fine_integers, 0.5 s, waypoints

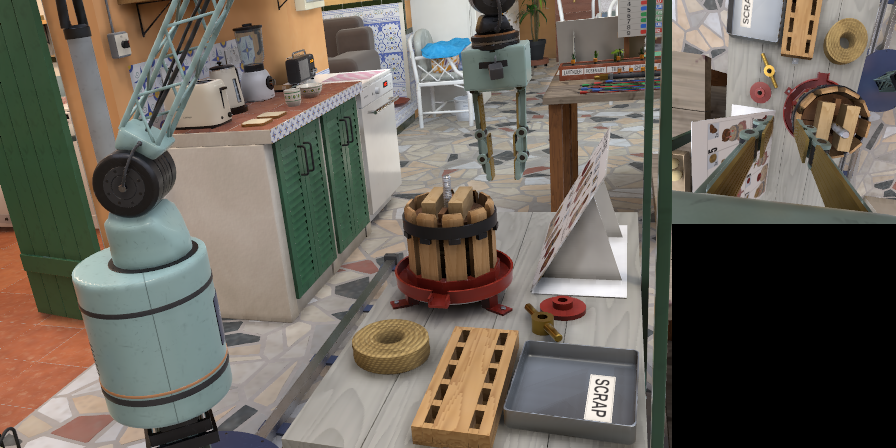R 730 -306 295, 2 -1 -100, -76 65 -2, 42. Base. Camera 13 -1497 690, 27 91 -33, 94 -32 -13
73050,-30565,29461,-13117,28450,-304,4247,0,0,0

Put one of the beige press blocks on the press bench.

68710,-22452,31591,-13183,28552,44,4247,-4,4,-1
